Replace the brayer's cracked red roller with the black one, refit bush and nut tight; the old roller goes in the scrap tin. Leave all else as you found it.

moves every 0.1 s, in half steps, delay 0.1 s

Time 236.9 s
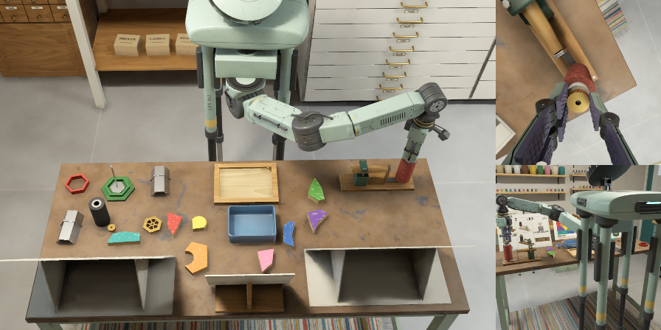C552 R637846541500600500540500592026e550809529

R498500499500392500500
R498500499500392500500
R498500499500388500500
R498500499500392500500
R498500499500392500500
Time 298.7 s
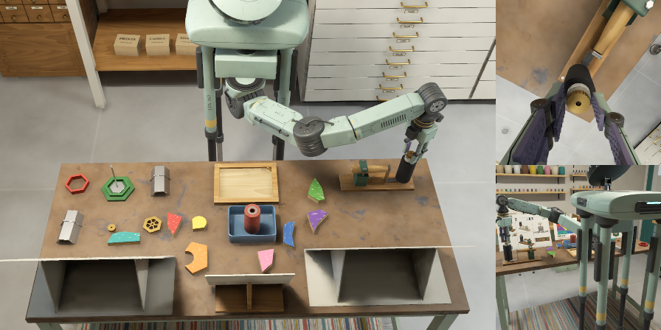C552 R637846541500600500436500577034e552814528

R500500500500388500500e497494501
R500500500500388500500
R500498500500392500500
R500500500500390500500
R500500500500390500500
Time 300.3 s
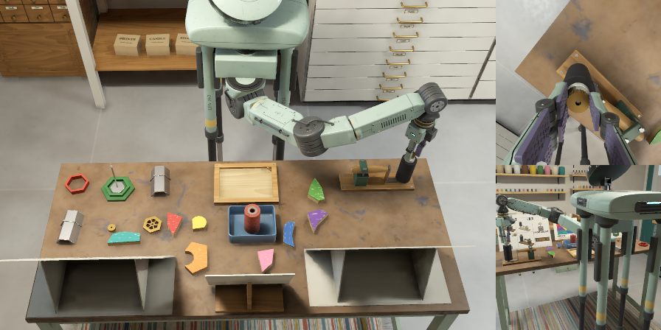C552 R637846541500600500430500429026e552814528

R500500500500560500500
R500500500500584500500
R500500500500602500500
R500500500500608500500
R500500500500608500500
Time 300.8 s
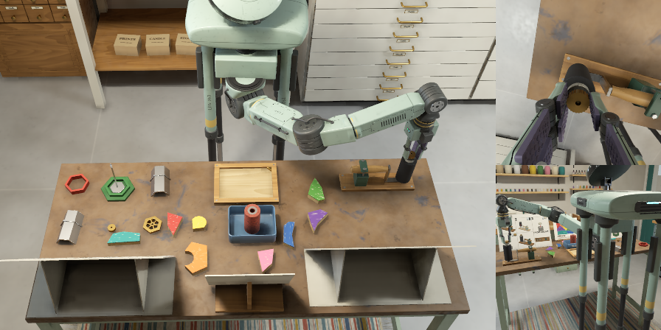C552 R637846541500600500402500479026e551812528

R500500500500610500500
R500500500500610500500
R500500500500610500500
R500500500500610500500
R500500500500610500500
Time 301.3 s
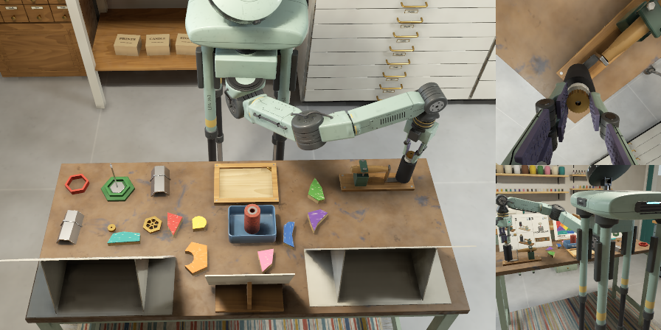C552 R637846541500600500431500573026e550808529

R500500500500608500500
R500500500500610500500
R500500500500612500500e498494504
R500500500500608500500
R500500500500610500500e501496503
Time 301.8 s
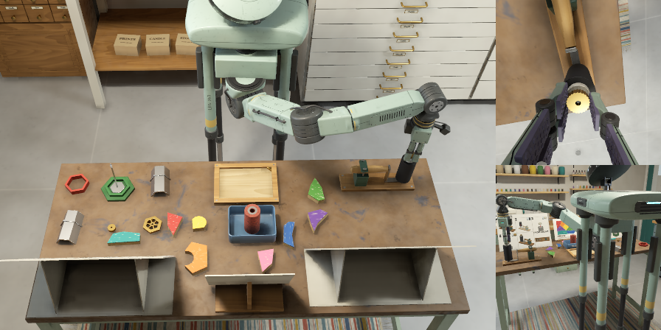C552 R637847541500600500526500597026e549804531

R500500500500608500500e503506497
R500500500500612500500
R500500500500612500500e499496502
R500500500500610500500e501504498
R500500500500612500500
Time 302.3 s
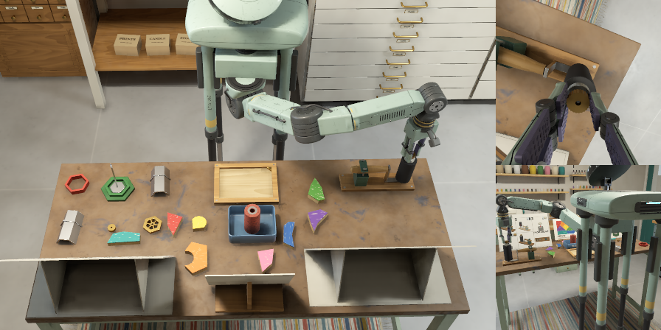C552 R637847541500600500596500528026e549804531

R500500500500612500500e501502498
R500500500500608500500e502508496
R500500500500604500500
R500500500500594500500
R500500500500572500515
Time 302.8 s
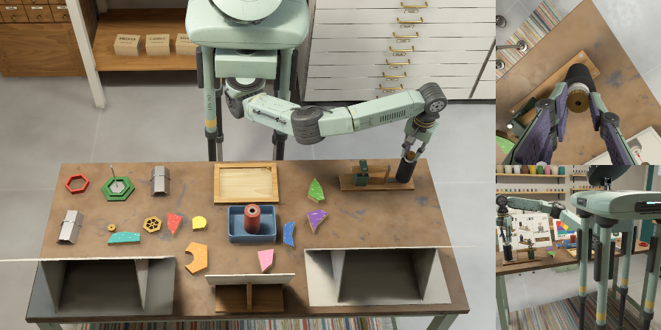C552 R637847541500600500574500433026e549804531

R500500500500542500508
R500500500500516500500
hold
R500500500500494500500
R500500500500470500500
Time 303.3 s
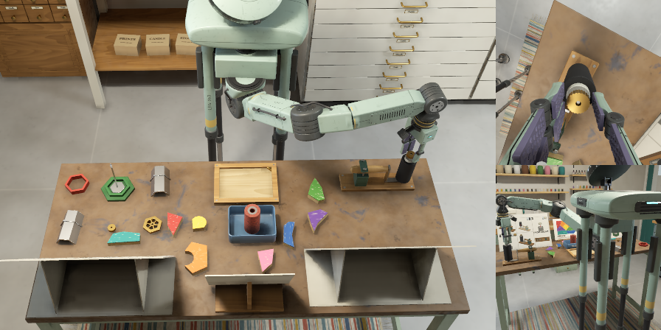C552 R637847541500600500546500411034e549802532

R500500500500442500500
R498500499500418500500
R498500499500398500500
R500500500500392500500
R502500501500390500500
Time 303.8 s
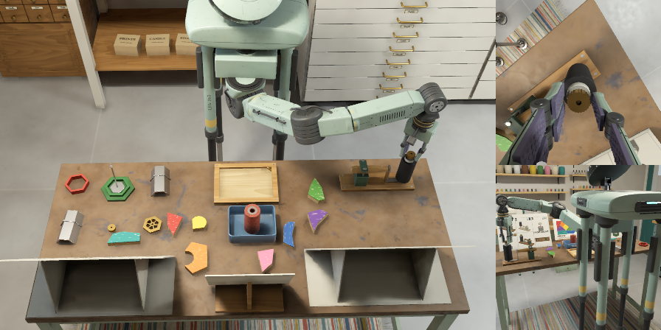C552 R637847541500600500588500452034e549805530

R502502501500392500500
R500500500500388500500
R498500499500390500500
R500500500500390500500
R500500500500388500500
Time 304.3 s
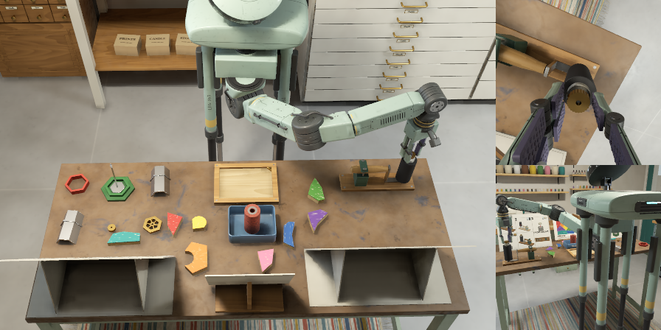C552 R637847541500600500587500549034e550809529

R500500500500392500500
R500502500500392500500
R500500500500390500500
R500500500500390500500
R500500500500390500500
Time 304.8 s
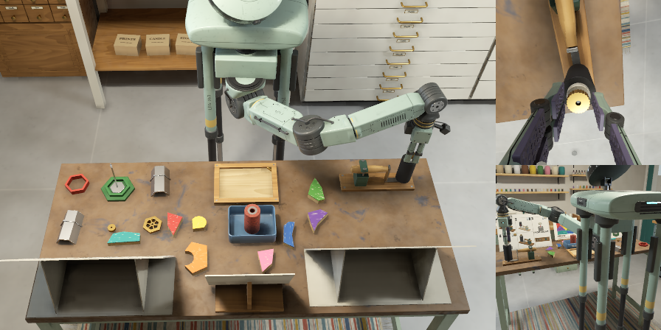C552 R637847541500600500502500600034e552813528

R502500501500388500500
R500500500500390500500
R500500500500392500500e497496501
R500500500500388500500
R500500500500390500500
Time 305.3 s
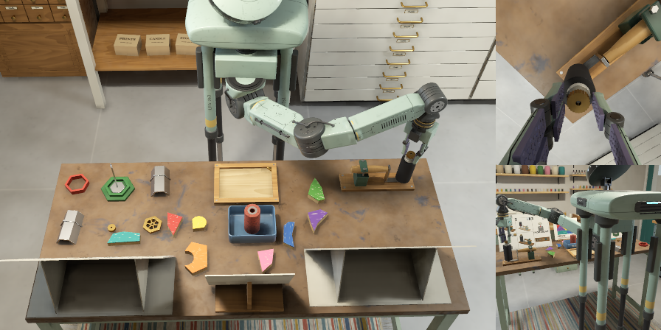C552 R637847541500600500416500554034e552815528

R500500500500392500500
R500500500500390500500e498498499
R500500500500392500500e495488502
R500500500500406500500
R500500500500426500484
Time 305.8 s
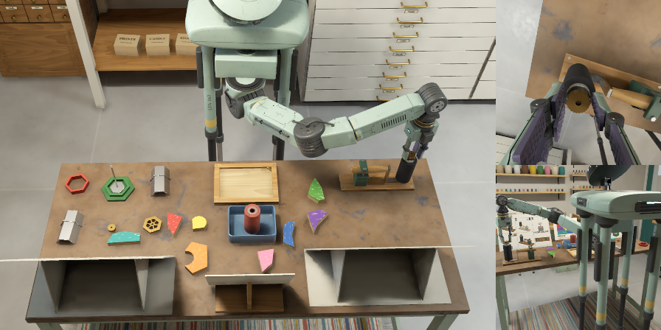C552 R637847541500600500410500457034e552814528

R500500500500460500500
R500500500500484500500
hold
hold
hold
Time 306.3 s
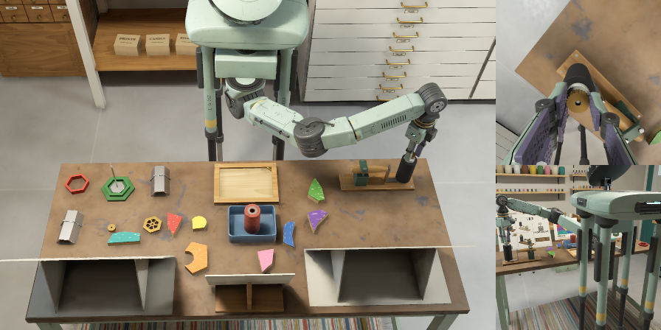C552 R637847541500600500430500428026e552815528

hold
hold
R500500500500530500500
R500500500500560500500
R500500500500584500500
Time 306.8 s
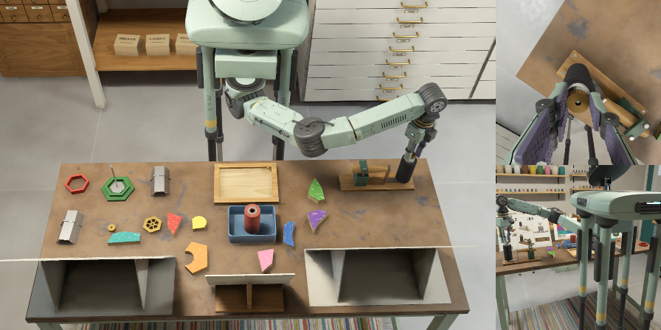C552 R637847541500600500420500440026e552815528

R500500500500600500500
R500500500500608500500
R500500500500612500500
R500500500500610500500
R500500500500608500500
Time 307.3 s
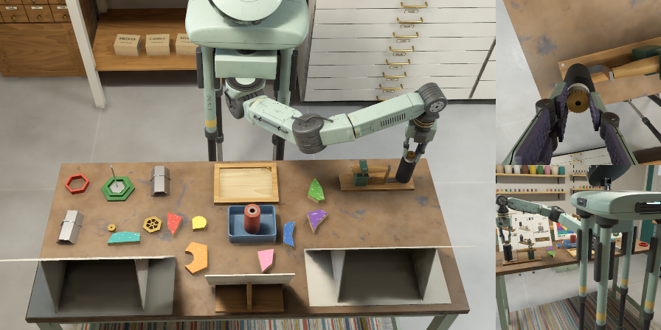C552 R637847541500600500404500529026e551811528

R500500500500612500500
R500500500500608500500
R500500500500608500500
R500500500500610500500
R500500500500610500500
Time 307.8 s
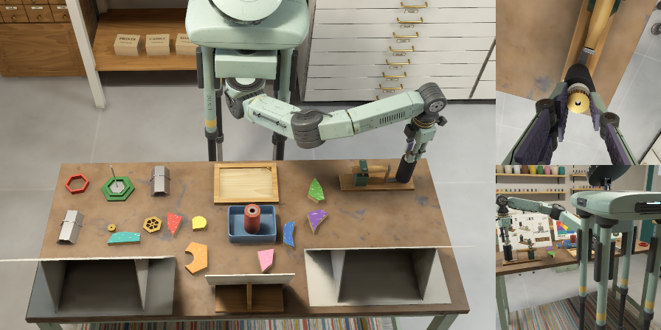C552 R637847541500600500476500597026e549807529

R500500500500610500500
R501500498500610500500
R501500498500610500500e503504499
R500500500500610500500
R500500500500610500500
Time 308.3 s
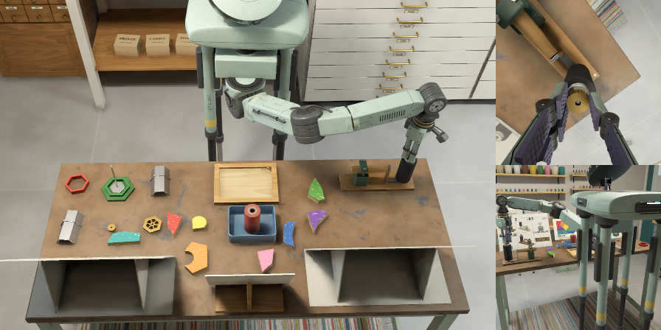C552 R637847541500600500571500571026e549804531

R500500500500608500500e501504498
R500500500500610500500
R500500500500610500500e501504498
R500500500500612500500e501504498
R500500500500608500500
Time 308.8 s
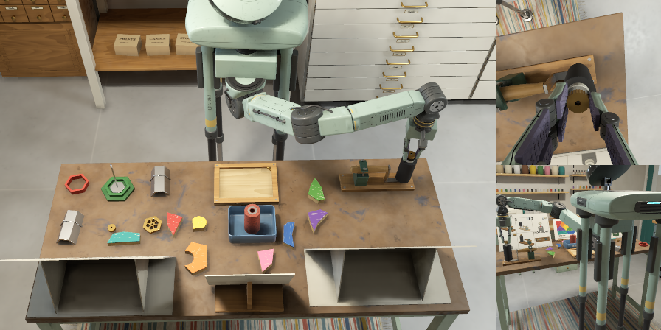C552 R637847541500600500597500477026e549804531

R500500500500608500500
R500500500500594500500
R500500500500574500514
R500500500500542500508
R498500499500514500500
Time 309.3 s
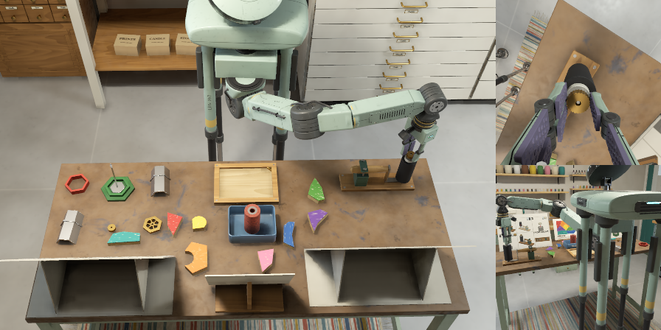C552 R637847541500600500549500413031e548801532

R500500500
R500500500500496500500
R500500500500472500500
R500500500500442500500
R500500500500416500500
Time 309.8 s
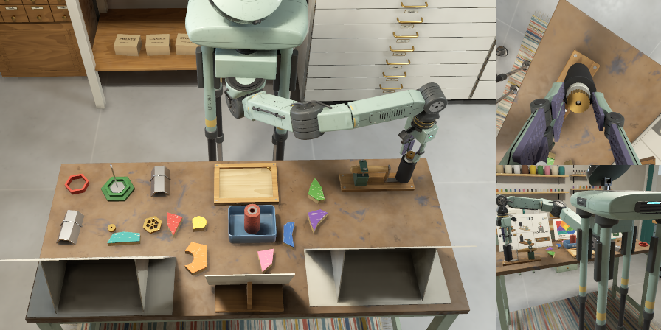C552 R637847541500600500559500419034e548801532

R500500500500400500500
R500500500500392500500
R500502500500392500500
R500500500500388500500
R500500500500392500500
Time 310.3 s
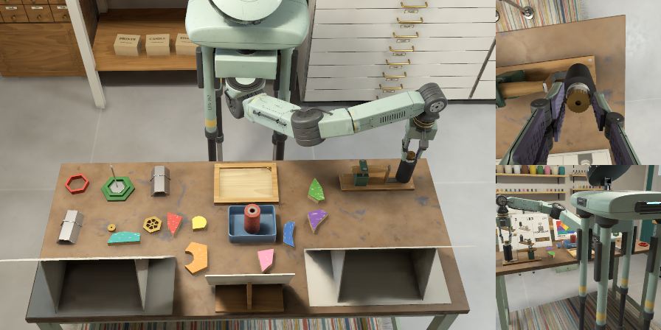C552 R637847541500600500600500500034e549806530

R500500500500388500500
R500500500500390500500
R500500500500392500500
R500500500500390500500
R500500500500392500500
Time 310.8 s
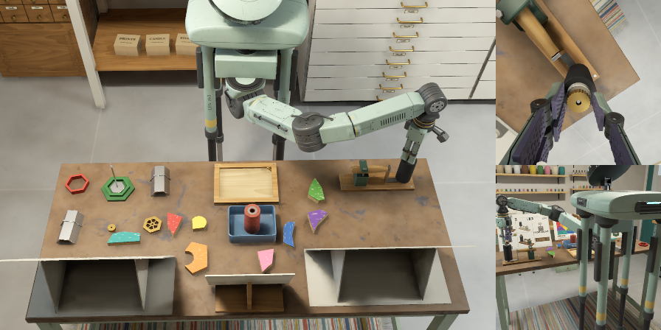C552 R637847541500600500551500586034e551810529

R500502500500390500500
R500500500500392500500
R500500500500388500500
R500500500500388500500
R500500500500392500500e508518497
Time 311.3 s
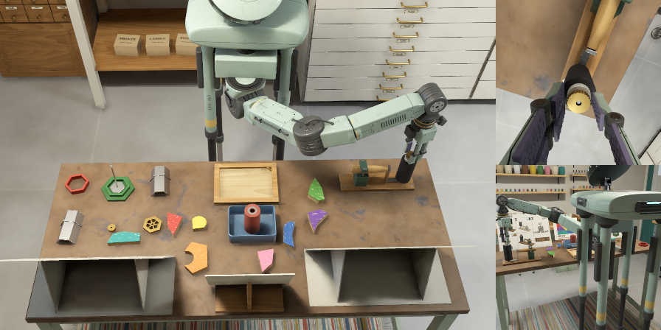C552 R637847541500600500453500588034e552813528

R500500500500390500500e504506500
R500502500500388500500e497492501
R500500500500392500500
R500500500500392500500
R500500500500390500500
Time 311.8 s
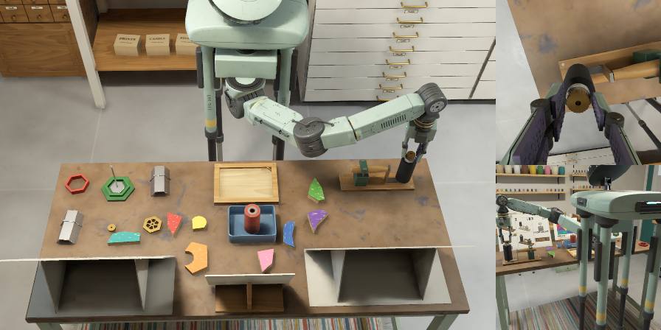C552 R637847541500600500400500506034e552815527

R500500500500392500500e497496501
R499500502500406500500
R500498500500426500484e497492501
R500500500500458500500
hold
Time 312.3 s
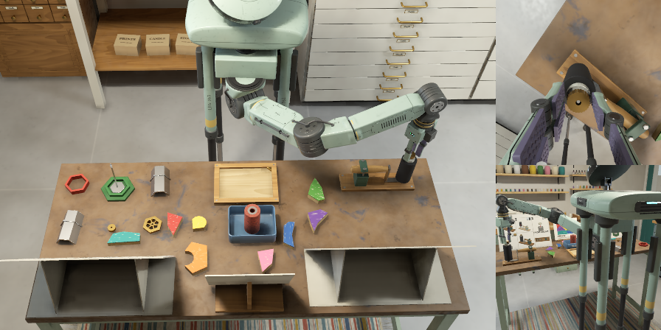C552 R637847541500600500428500430031e552815528

hold
hold
hold
hold
hold
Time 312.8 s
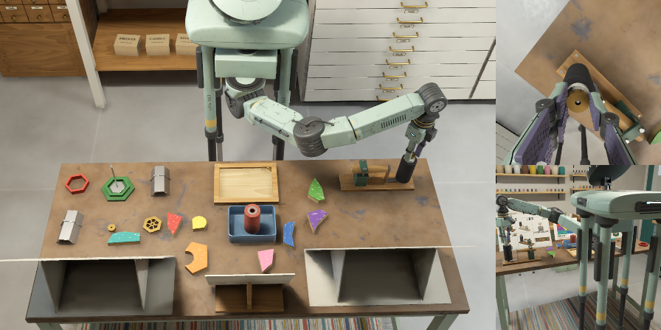C552 R637847541500600500430500429026e552814528

hold
R502500501500528500500
R502502501500560500500
R502502501500586500500
R500502500500602500500
R500502500500610500500
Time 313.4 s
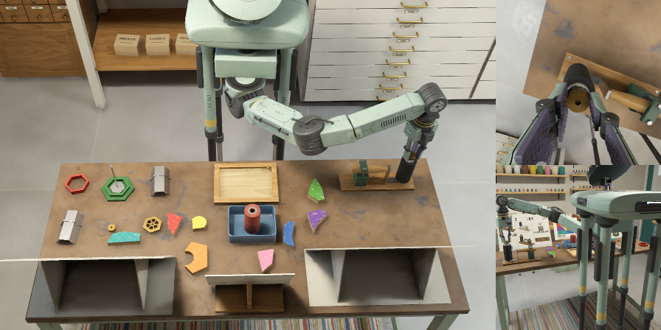C552 R637847541500600500405500469026e552813528

R500502500500610500500
R500502500500612500500
R501502498500612500500
R501502498500610500500
R501502498500610500500
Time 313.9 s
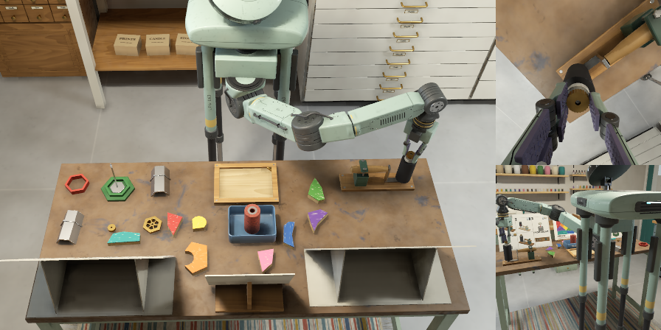C552 R637847541500600500424500565026e550809529

R501502498500612500500
R501502498500612500500
R501502498500612500500
R501502498500610500500
R500502500500610500500e502500501
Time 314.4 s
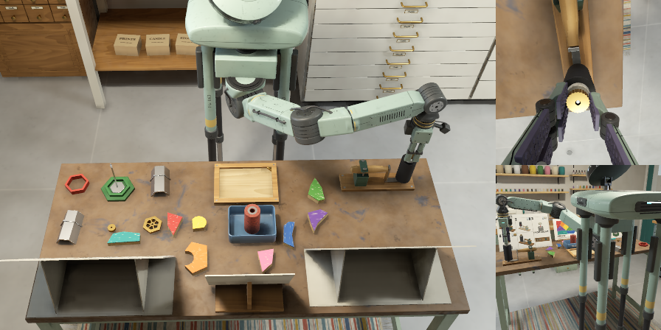C552 R637847541500600500518500598026e549804530

R500502500500610500500
R500502500500608500500e503504499
R500502500500612500500e501506498
R500502500500610500500
R498502499500608500500e500500500
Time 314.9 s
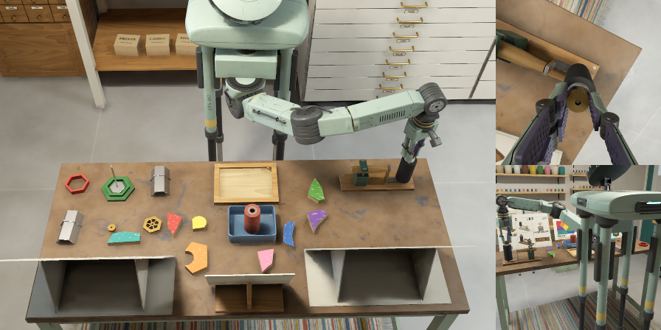C552 R637847541500600500593500536026e549804530

R500502500500606500500e502506496
R500502500502600501500
R500502500500586500500
R500502500500574500500e498500499
R500502500500568500500e502512494
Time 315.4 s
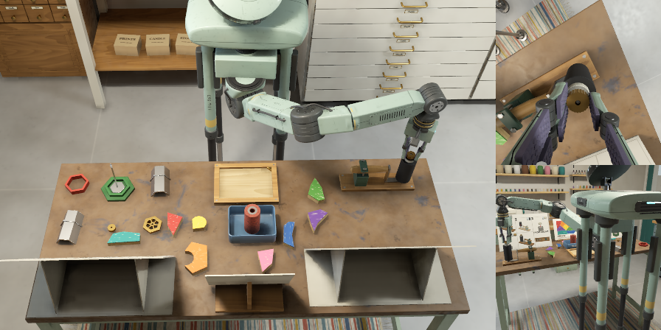C552 R637847541500600500586500449026e549803531

R500500500500566500500
R500500500500562500500
R500500500500552500500
R500500500500532500500
hold
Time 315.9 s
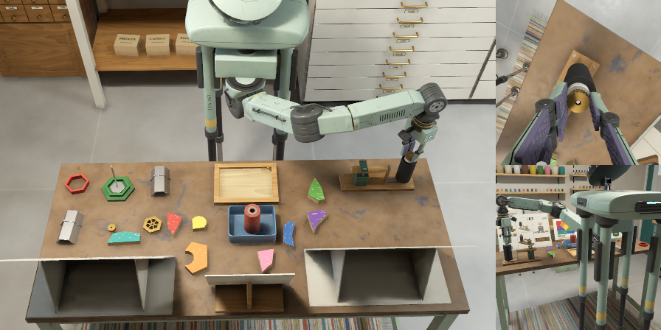C552 R637847541500600500549500413027e549803531

R500500500
hold
R500500500500500500524
hold
hold
hold
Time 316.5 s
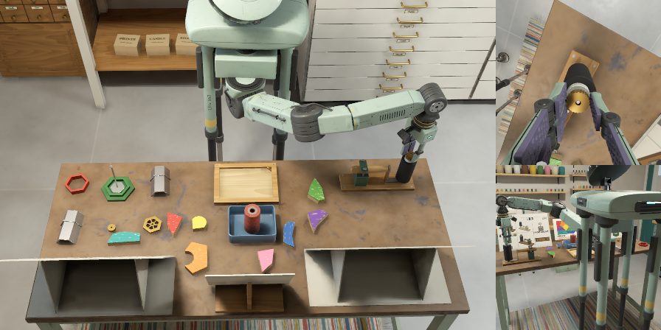C552 R637847541500600500547500412031e549803531

hold
hold
R500498500
R500486500
R500468500
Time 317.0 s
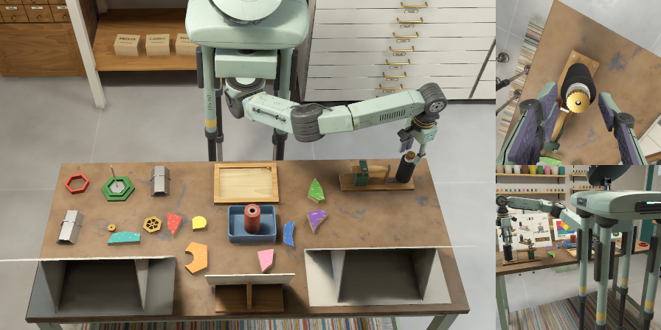C552 R637847541500600500547500412050e549803531

R500442500
R500426500
R499436502
R501458503
R500480500
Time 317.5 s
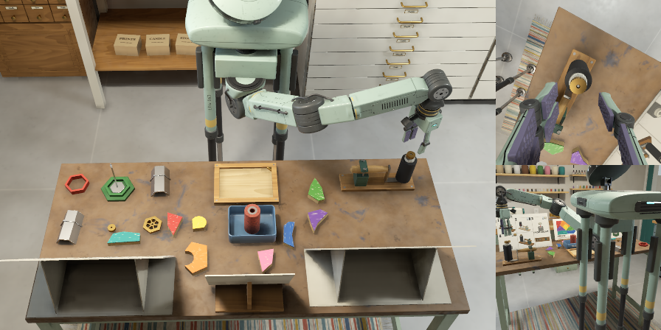C552 R637832541500600500547500412050e550798536

hold
hold
hold
hold
hold
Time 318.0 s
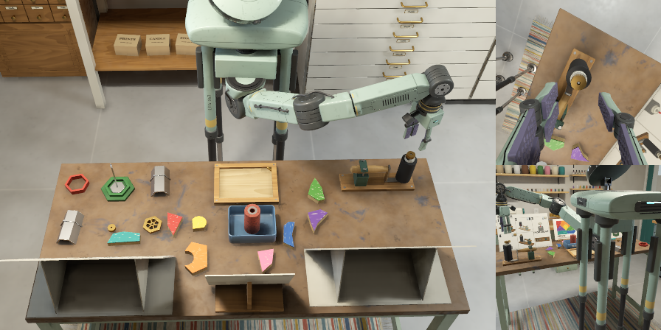C552 R637830541500600500547500412050e551797537

hold
hold
hold
hold
hold
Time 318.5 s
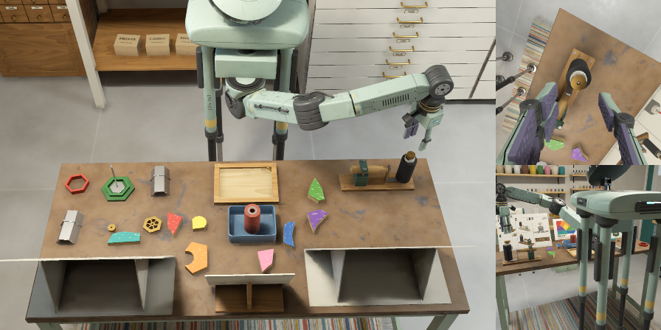C552 R637830541500600500547500412050e551797537

done
